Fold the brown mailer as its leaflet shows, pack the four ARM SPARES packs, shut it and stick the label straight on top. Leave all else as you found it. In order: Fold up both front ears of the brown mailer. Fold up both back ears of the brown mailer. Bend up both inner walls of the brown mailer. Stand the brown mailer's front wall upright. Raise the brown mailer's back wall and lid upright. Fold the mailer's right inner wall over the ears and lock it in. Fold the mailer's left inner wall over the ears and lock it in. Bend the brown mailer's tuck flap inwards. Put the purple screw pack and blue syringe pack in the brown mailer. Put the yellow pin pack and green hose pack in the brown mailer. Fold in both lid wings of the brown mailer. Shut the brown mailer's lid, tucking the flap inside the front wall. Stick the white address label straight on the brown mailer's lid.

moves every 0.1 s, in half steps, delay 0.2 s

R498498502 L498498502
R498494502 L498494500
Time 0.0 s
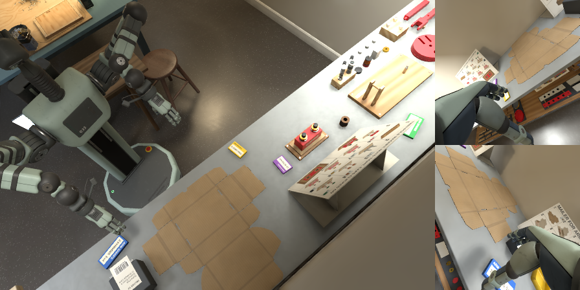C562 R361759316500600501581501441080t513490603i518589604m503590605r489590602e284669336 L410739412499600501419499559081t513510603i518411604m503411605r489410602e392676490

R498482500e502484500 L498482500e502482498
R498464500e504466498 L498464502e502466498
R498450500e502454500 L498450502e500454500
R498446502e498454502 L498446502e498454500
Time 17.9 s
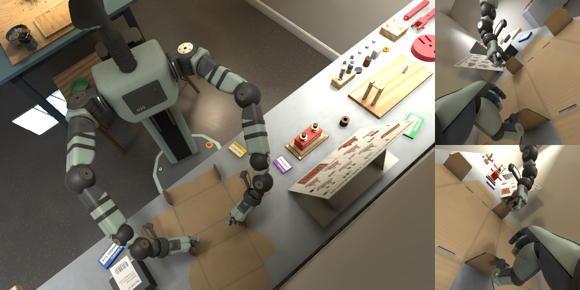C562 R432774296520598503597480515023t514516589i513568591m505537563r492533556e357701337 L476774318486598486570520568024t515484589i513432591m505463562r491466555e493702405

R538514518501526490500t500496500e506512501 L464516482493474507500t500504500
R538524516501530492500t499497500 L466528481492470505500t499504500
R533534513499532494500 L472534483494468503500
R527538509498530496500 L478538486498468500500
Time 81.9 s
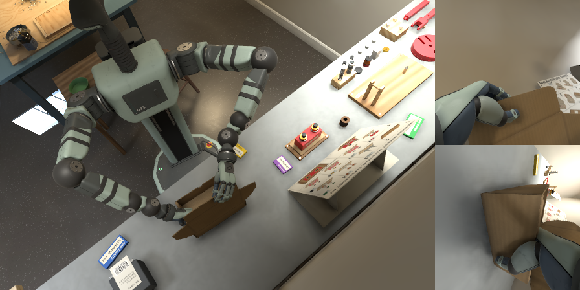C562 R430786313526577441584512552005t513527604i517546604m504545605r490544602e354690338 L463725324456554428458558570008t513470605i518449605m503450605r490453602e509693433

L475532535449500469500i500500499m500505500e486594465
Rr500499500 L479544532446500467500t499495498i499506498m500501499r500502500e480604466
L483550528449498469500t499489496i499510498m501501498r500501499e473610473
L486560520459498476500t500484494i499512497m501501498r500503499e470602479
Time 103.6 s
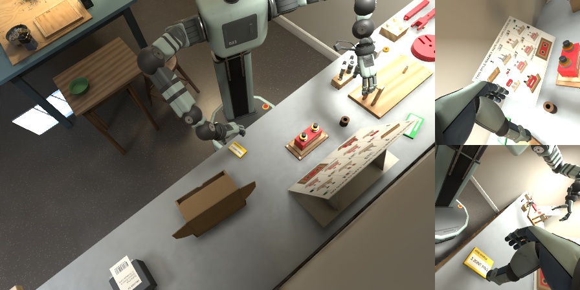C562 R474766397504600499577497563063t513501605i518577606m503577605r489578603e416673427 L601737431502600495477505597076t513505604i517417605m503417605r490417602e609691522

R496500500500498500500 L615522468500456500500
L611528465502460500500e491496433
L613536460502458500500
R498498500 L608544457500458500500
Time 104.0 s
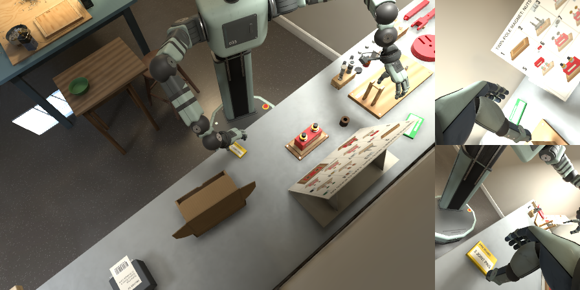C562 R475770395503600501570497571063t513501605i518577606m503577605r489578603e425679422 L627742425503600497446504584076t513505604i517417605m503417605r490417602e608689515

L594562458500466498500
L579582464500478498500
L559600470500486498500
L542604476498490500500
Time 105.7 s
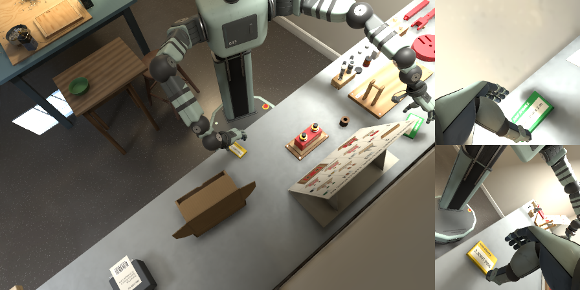C562 R475770395503600501570497571063t513501605i518577606m503577605r489578603e425679422 L657770412503600500422503563076t513505604i517417605m503417605r490417602e599702483

R505538510 L506534501
R512576517 L518572498
R512588515 L518584496
R507570505 L508568497
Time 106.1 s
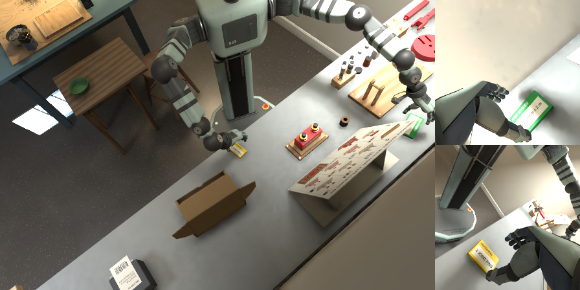C562 R476775396503600501570497571063t513501605i518577606m503577605r489578603e426680422 L658774412503600500422502563076t513505604i517417605m503417605r490417602e598703482

R500548502 L498544500
R496530504 L494526505498500498500
R496516504 L495510507
L495504507
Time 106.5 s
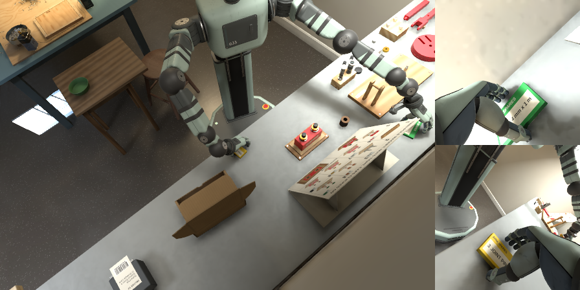C562 R477788397503600501570497571063t513501605i518577606m503577605r489578603e429690418 L661788410503600500422502563076t513505604i517417605m503417605r490417602e589720472

Rt501500500 L494504505
hold
Ri500501500 Lt499499500
Rt500504500i500498500m500496500r500497500 Lt500495500i500504500m500503500r500503500
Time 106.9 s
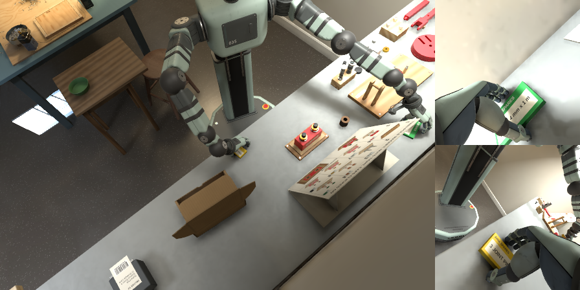C562 R477789397503600500570498571064t512501604i518577606m503577605r489578603e430691418 L660788411503600499422503563075t513505604i517417605m503417605r490417602e588722472

R496508502t500507500i500494500m500493500r500494500 L496506504t500492500i500507500m500507500r500507500
Rt500511500i500491500m500490500r500491500 Lt500489500i500509500m500510500r500509500e504498504
R498506502t500513500i500490500m500489500r500490500 L498504504t500487501i500510500m500511500r500510500
R498504502t501513501i500490500m500495500r500495500 Lt500493501i500501500m501500500r500505500
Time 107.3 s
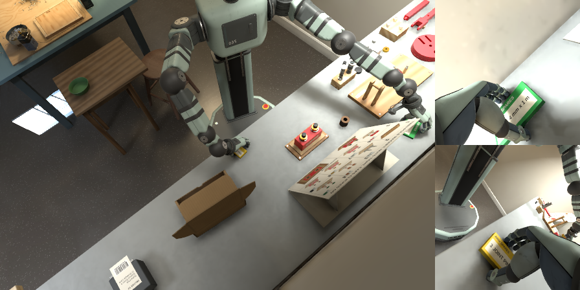C562 R477789397503600500570498571059t512501604i518574606m503573605r489573603e430691418 L660788411503600500422502563069t513503604i517422605m503421605r490421602e588723472

Ri500496500m500495500r500495500 L500504502t501487501i500504500m500501500r500504500
Rt501505500i500496500 Lt501480500i500507500m500502500
R500506504 Lt501477499i500509500m500505500
Lm500504499r499502500
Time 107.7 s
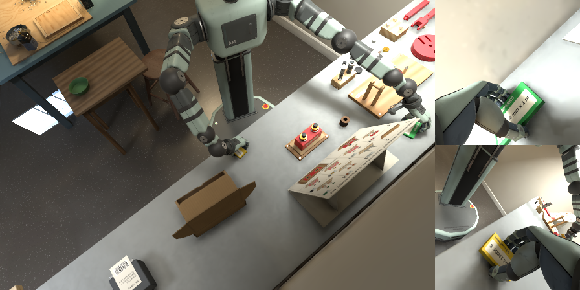C562 R477789397503600500570498571045t512507605i518565606m504565605r489565603e430691418 L660788411502600500422502563058t512498605i517429606m503426605r490429602e588721472

Rt501505500 Lt501480498i500509499m500503499r500503500
Lm500503499
hold
Lt501480498i500509499m500503500
R498488504 L499486506
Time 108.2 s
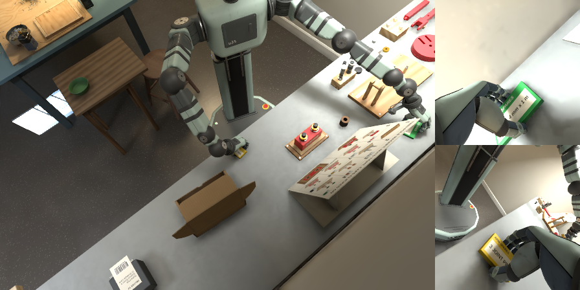C562 R477789397503600500570498571044t512507605i518564606m504563605r489564603e430691418 L660788411502600500422502563053t512495605i517430605m503429605r490430602e588721472

R498460504t501506500i499496499m500498499r500497500 L497454506
R500432502t501511499i499492498m500496499r500493500 L495424507
R497414506498508498500t501517498i500488498m500494499 L487404513
R489398513496522496500t500518498r500497499e445436528 L478386518500502500500
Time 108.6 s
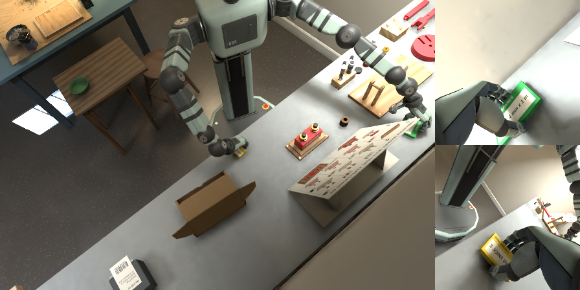C562 R477786397503600501570498571042t513508605i518563606m503563605r489563603e429689419 L660785411503600500422502563053t513494604i517429605m503429605r490429603e593714475

R484390516493540495500t499519497i500489498m500494499r501496499 L466378522500506500500
R478390520491556495500 L452380525500512498500
R476398525494568497500r500497499 L437394529500518498500
R479408526498572500500t499518498i500490498m500495499r500497499 L419412534500526500500
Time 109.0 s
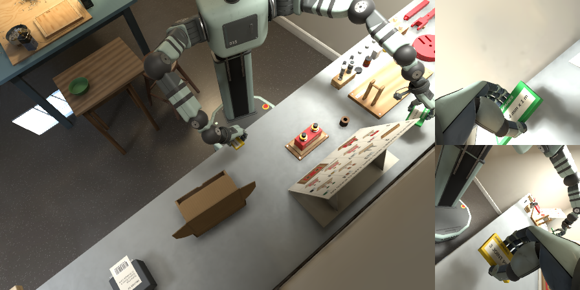C562 R476766398504600497580498560040t513509605i518561606m503561605r489561603e418674425 L657764413503600499423503564053t513494604i517429605m503429605r490429603e600694486

R484432522502560502500t499517498i500491498m500496499 L404434540502532500500
R491464511502532502500t499516498r500498499 L392454541500538500500
Rt499515499i499492499 L385472540500538500500
R500500498500500500500t499514499i499493499m500497499 L381480536500536500500
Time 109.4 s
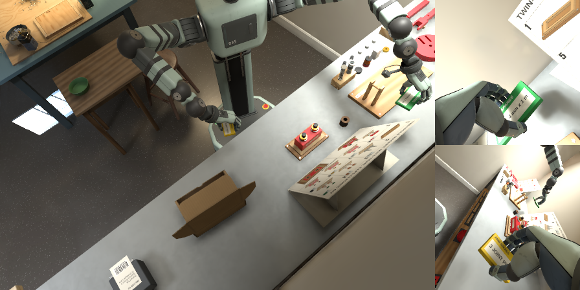C562 R472747403502600493599499517040t513508605i518561605m503561605r489561603e400664440 L641745420504600498435504576053t513494604i517429605m503429605r490429603e604682504

Rt499513499r500499500 L378488530502536500500
L374498525500542500500
L371508519500544500500
Rt500515498 L373514513500542500500t500482498i500511499m500504499
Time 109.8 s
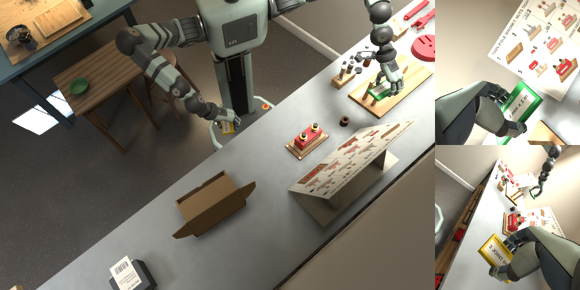C562 R472746403502600493599499512040t512508605i517561606m503561605r489561602e399663441 L617740427504600496458505591053t513494604i517429605m503429605r490429603e607683518

R498500502 L372516509500540500500
L372516507500540500500
Rt500513499 L372516509500540502500
L372516509500540502500
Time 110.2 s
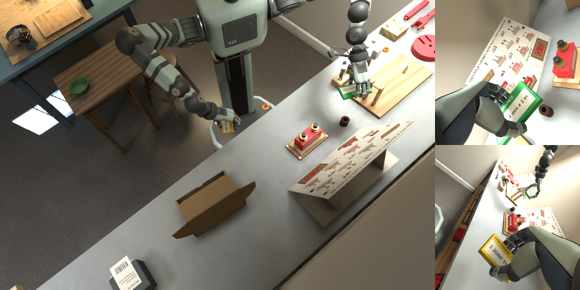C562 R472746403502600493599499513040t511509604i517561606m503562605r489562602e399663441 L591743430504600495487506599053t513494604i517429605m503429605r490429603e607683520

L396514509498532500500
L444506506498518500500
L484500504
hold
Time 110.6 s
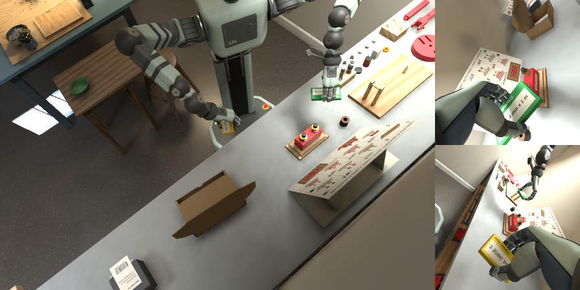C562 R472746403502600493599499513040t511508604i517561606m503562605r489562602e399663441 L566746431503600493514506599053t513494604i517429605m503429605r490429603e605679513

hold
hold
hold
L500498502
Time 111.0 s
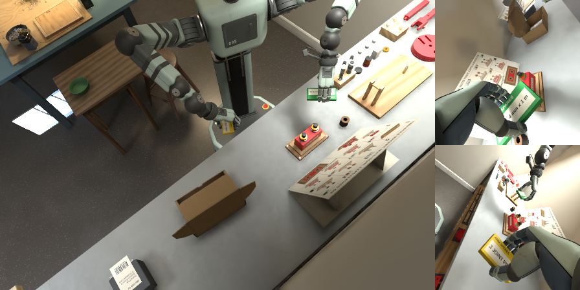C562 R472746403502600493599499513040t511508604i517561606m503562605r489562602e399663441 L564746431502600493516507598053t513494604i517429605m503429605r490429603e605679513

hold
Lt499481499m501504500r500503499
hold
hold
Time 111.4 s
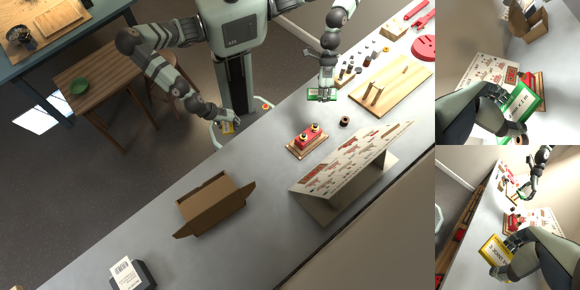C562 R472746403502600493599499513040t511508604i517561606m503562605r489562602e399663441 L564746431502600493516507598053t512494604i517429605m503429605r490429602e605679513

B500498500
B502493502
B504486504
B507477506
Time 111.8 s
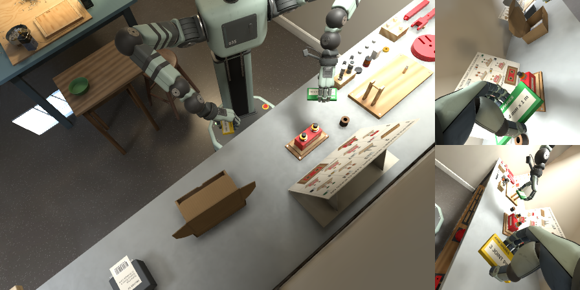C562 R472746403502600493599499513040t511508604i517561606m503562605r489562602e399663440 L564746431502600493516507598053t511494605i518429605m504429605r490429602e605679513

B509468508
B511460510
L494498499 B513454512
B515448514
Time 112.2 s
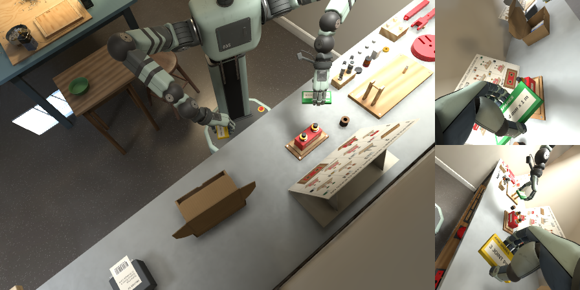C562 R465746397502600493599499515040t511508604i517561606m503562605r489562602e393663434 L557746427502600493514507599053t511494605i518429605m504429605r490429602e597679510

Lt501481498 B516442516
B517437517
B518434517
B520432517
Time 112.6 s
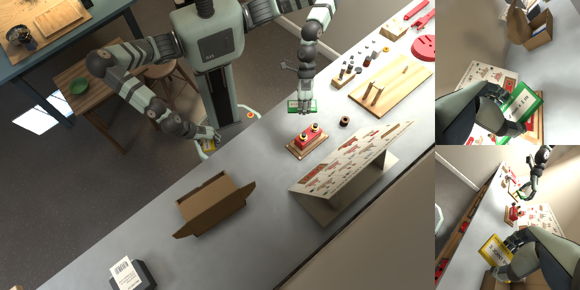C562 R451746384502600493598499519040t511508604i517561606m503562605r489562602e378663419 L541746418502600493510507599053t512494605i518429605m504429605r490429602e579679503

B520430518
B520429519
B520430519
B520432518
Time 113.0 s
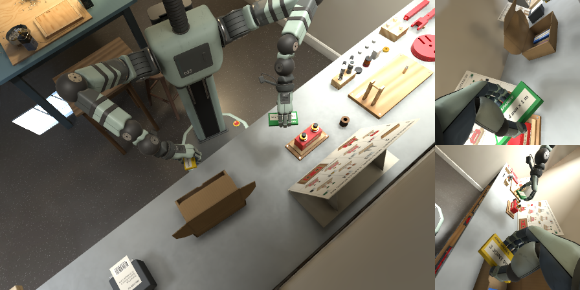C562 R433746366503600494597499524040t511508604i517561606m503562605r489562602e359663398 L521746404503600493505507600053t512494605i518429605m504429605r490429602e556679492

B519434517
B517438516
B516443515
B514449514
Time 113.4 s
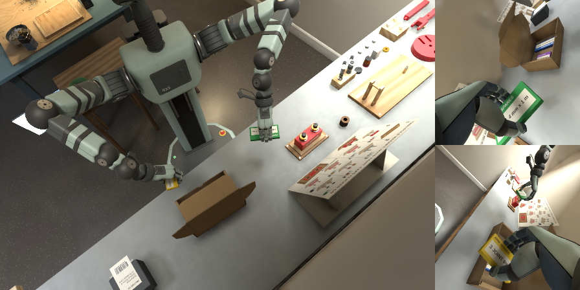C562 R416746347503600494596499529040t511508604i517561606m503562605r489562602e341663375 L503746390503600493500507600053t512494605i518429605m504429605r490429602e532679479

Lt502482498m499504499r501504500 B513455512
B511461510
B509469508
B506477506
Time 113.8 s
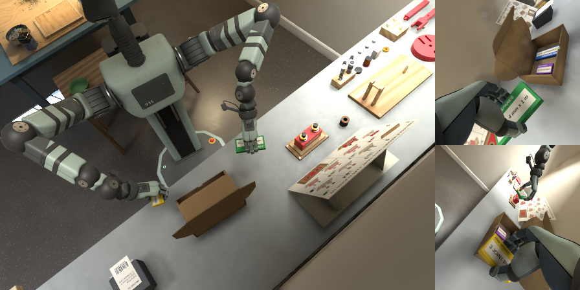C562 R405746334504600494595499532040t511508604i517561606m503562605r489562602e328663358 L489746380503600493496507600053t513494605i518429605m503429605r490429602e515679469

B504486504
hold
hold
hold
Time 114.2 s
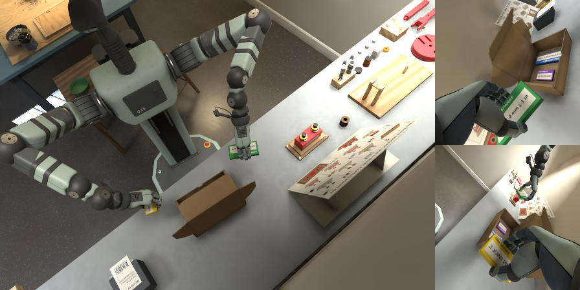C562 R400746327504600494594499534040t511508604i517561606m503562605r489562602e322663349 L484746375504600494494507600053t513494605i518429605m503429605r491430602e507679464

hold
hold
hold
Lt499481498
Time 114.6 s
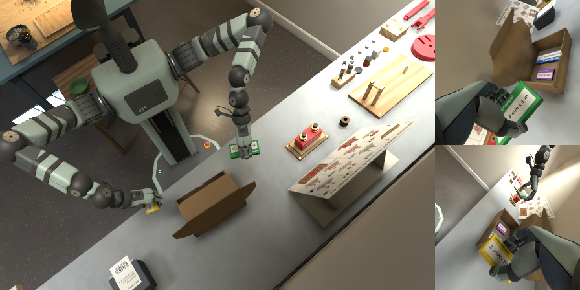C562 R401746328503600494594499534040t511508604i517561606m503562605r489562602e322663349 L485746376503600493494507600053t513494605i518429605m503429605r491430602e507679464

hold
hold
R506524461496484496500 L506504495502530496500
R515548426491470493500 L509510485503558492500
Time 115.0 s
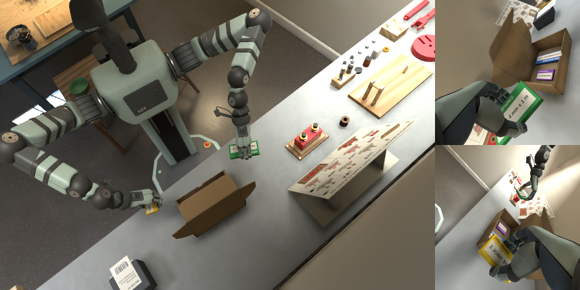C562 R401746328503600494594499534040t511508604i517561606m503562605r489562602e322663349 L485746375503600493494507600053t513494604i518429605m503429605r491430602e507679464

R540564436491468493500 L514518478505572491500
R567560471491476493500 L514522478505574491500
R588542515494488497500 L513526485499574490500
R601520546496496498500 L509530487495574490500
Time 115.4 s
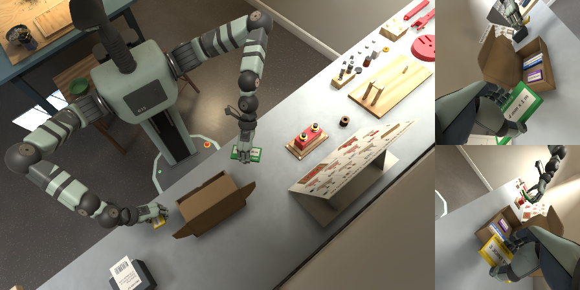C562 R407756317509599490586497550040t511508604i517561606m503562605r489562602e331669342 L487749372506600494533504594053t512494604i518429605m503429605r491429602e508681463

R607508562 L509534489493574493500
R604512558 L511536487493570493500
R591538545506500503500 L507526489496544496500
R574564533513500507500 L501510494498518498500
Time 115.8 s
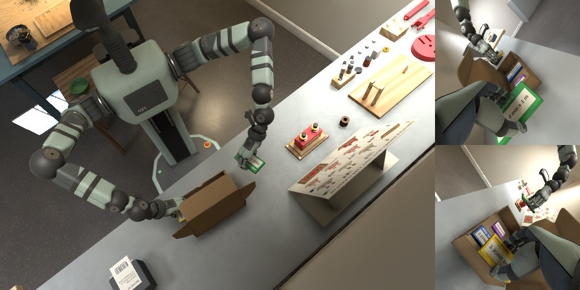C562 R428761325510599488584498554040t511508604i517561606m503562605r489562602e348673339 L490755369506599487577503564053t512494604i518429605m503429605r491429602e508681454

R542580518515500509500e563576488
R513582505515500509500 L496496502
R498570498
R496554498
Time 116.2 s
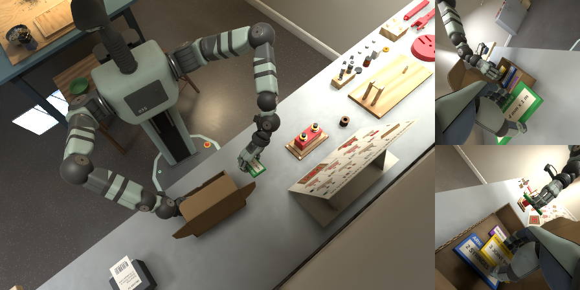C562 R441775331504600497585498553040t511508604i517561606m503562605r489562602e364683337 L491758367506599485585503553053t512494604i518429605m503429605r491429602e507681449

R498530500500500500500
R498510500
Rt501515498i501493498
Rt501516498i501492498m500496499
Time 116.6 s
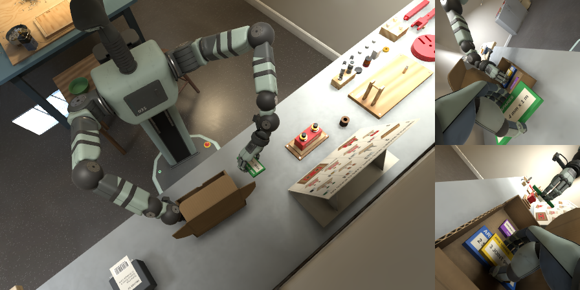C562 R441784330503600500584498553040t511508604i517561606m503562605r489562602e368692336 L490758367506599485585503553053t512494604i518429605m503429605r491429602e507681449

Rt501512499i500494499m500497499 Lm501504500r500503500
R498502500t500504500i499498500m500499500r500499500
R496504502t499500500i499500500m500501500r500501500
R496502502t500499500i500501500
R496492500i500501500m500502500r500502500
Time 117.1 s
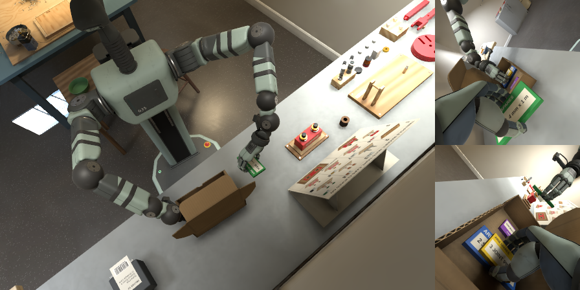C562 R441785330503600500584498553041t512508604i518561605m503562605r489562602e368693336 L490758367506599485585503553053t512494604i518429605m504429605r490429602e507681449

R494452505493500495500t500499500i500501500r500502500
R491410507487502491500t500497500i500503500m500504500r500503500
R472390501483502490500t500495500i500508500m500509500r500508500
R451402489485500491500t501494500i500512500m500511500r500511500e431430509
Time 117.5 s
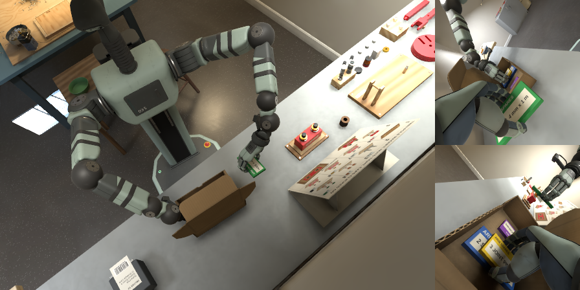C562 R441782330504600498584498554044t512506604i517563606m503563605r489564602e367690336 L491758367506599485585503553053t512494604i518429605m504429605r490429602e507681449

R427434469491500493500t501497500i500509500
R407464455t501500500 L489500495
R396484446t500503500 L459504470e497506466
R394488446t500503500 L426508445e490506437
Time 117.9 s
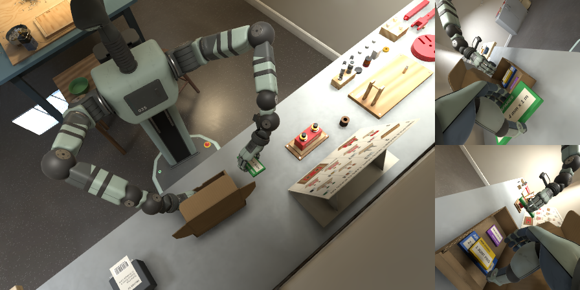C562 R433762328511599488585497553060t512501604i518574606m503574605r489574603e353674338 L490758368506599485585503553053t512494604i518429605m504429605r490429602e507681449

R394488446 L407510431e482504417
R401488452 L402508429e475504414
R437492470 L403510431
R475496490 L409518435500500502500
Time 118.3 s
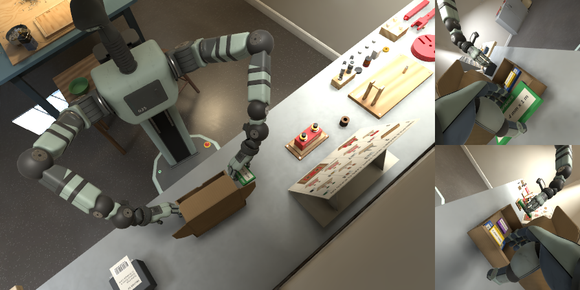C562 R411759317511599488585497553059t513503604i518575606m503575605r489575602e337672339 L479759358506599485585502553053t512494604i518429605m504429605r490429602e505681438

L430546447507500507500
L454576460513500511500
L478586478515500511500
L493580493513500509500
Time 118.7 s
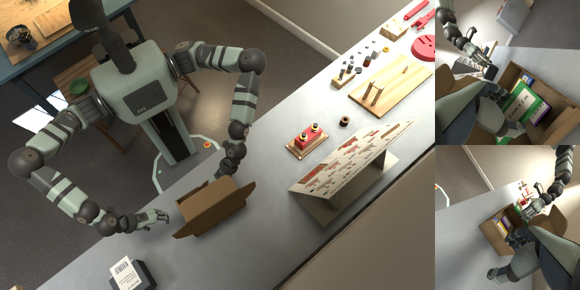C562 R403759312511599488585497553058t513503604i518575606m503575605r489575602e332672340 L461765344505599488585502553053t512494604i518429605m504429605r490429602e498684421

L500564500
L502550504
L502528504
hold
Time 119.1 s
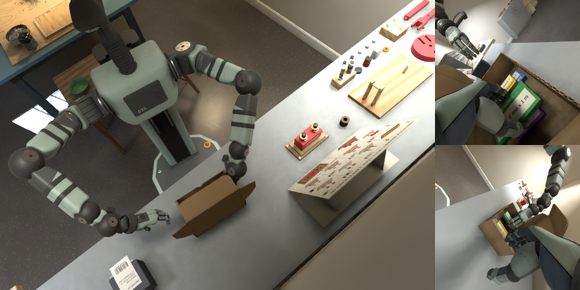C562 R403759312511599489585497553058t513503604i518575606m503575605r489575602e332672340 L458781341499600497585503553053t512494604i518429605m504429605r490429602e494695411

L500500502
hold
hold
hold
hold
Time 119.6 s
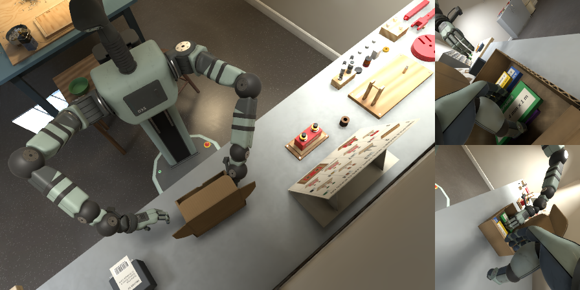C562 R403759312511599488585497553058t513503604i518575606m503575605r489575602e332672340 L458785341499600497585503553053t512494604i518429605m504429605r490429602e494697410

R502498504
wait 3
L500502502t500491500i499505500m500502500r500502500
Lt500501500i500501500m500501500r500501500
Li500499500m500499500r500499500
L500492502
L499452506494500497500t500499500i500499500m500498500r500498500e510474517
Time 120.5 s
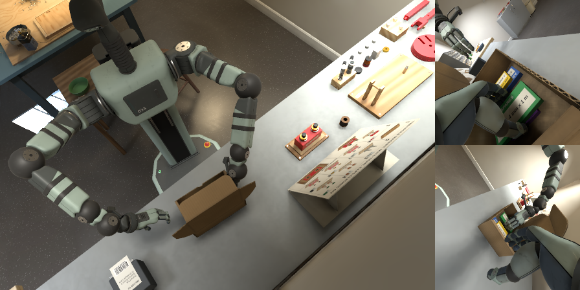C562 R404759313511599488585497553058t513504604i518575606m503575605r489575602e332672340 L458785341499600497585503553055t512496604i517429605m504429605r490429602e494697410

L499406510487500491500t500501500i500499500r500498500e518444536
L510388523483500490500t500504500i500495500m500495500r500495500
L528398535485500489500t500508500i500491500m500492500r500492500
L558430552t500505500i500493500
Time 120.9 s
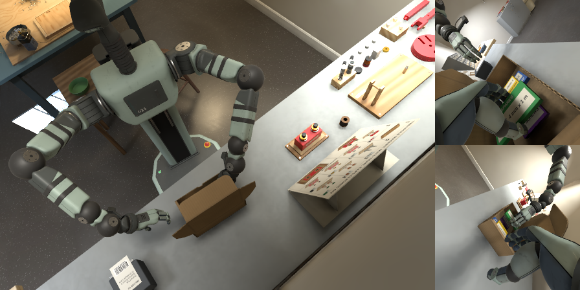C562 R404759312511599489585497553058t513504604i518575606m503575605r489575602e332672340 L458773342503600491585503553058t512497604i517427605m504427605r490427602e496692414

L581460564498500498500t500502500r499496500
L596482571t500499500m500499500
L598488571e528502582
L596488573e524506578
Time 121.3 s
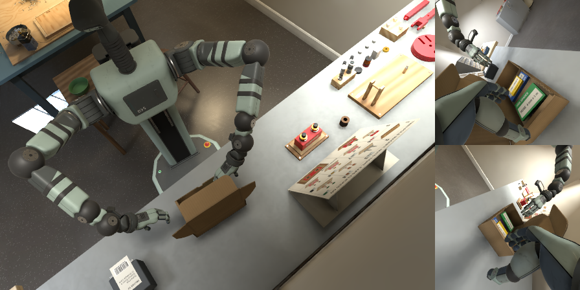C562 R403759313511599488585497553058t513504604i518575606m503575605r489575602e332672340 L471760353506599485585503553071t512503604i518419605m504419605r490419602e502681430

L587488570e517506571
L555492545
L520498518
L500498500502500498500
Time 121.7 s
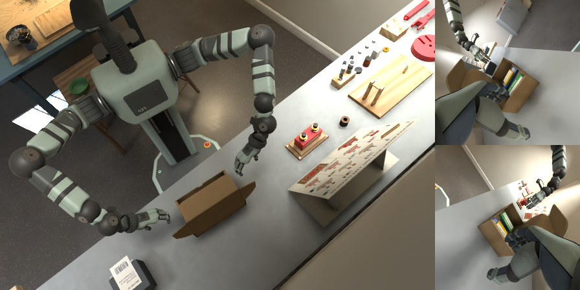C562 R404758313511599488585497553058t513504604i518575606m503575605r489575602e332672340 L489758367505599485585504553070t512502604i518419605m504419605r489419602e507682447

hold
R500496500498496498500t500502500m500498500r501499500 L498494498498504498500t500498500i500502500m500502500r500501500
R509478493491476491500t500506500i500496500m500495500r501496500 L503478490486524497500t500495500i500506500m500505500r500505500
R520458484484452480500i500493500 L508460477475546494500t500492500i500509500m500508500r500508500
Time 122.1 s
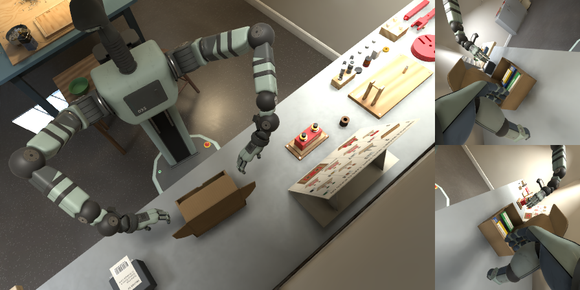C562 R404759312511599488585497553058t513504604i518575606m503575605r489575602e332672340 L490758367506599485585503553070t512502604i518419605m504419605r489419602e507682449

R526450479479440474500t500505500i500495500m500495500r500496500 L511450469469558493500t500490500i500510500m500510500r500510500
R526450477479440472500t500505500i500496500m500495500r500496500 L510448465467562493500t500489500i500505500m500511500r500510500
R526450477479440474500t500502500i500499500m501500500r500495500 L511450467467562493500t500496500i500505500m500505500r500505500
R526450477479440474500t500507500i500496500m500499500 L511452467467560493500t500496500i500504500m500504500r500504500
